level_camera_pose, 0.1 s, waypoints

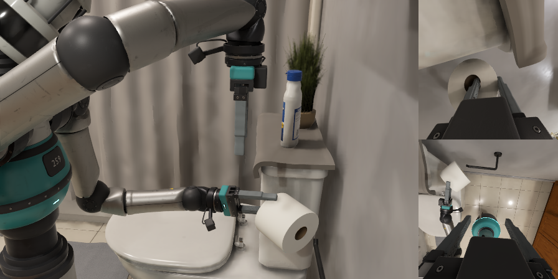R 58 242 655, 0 100 0, -13 0 -99, 80. L 165 494 857, 93 -12 -35, -22 -94 -25, 40. Camera 742, 0 35 94, 100 0 0
R515560414500600500487500401080 L541623464593488465478406475040

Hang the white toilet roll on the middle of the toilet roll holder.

L543623464593488464478406475035
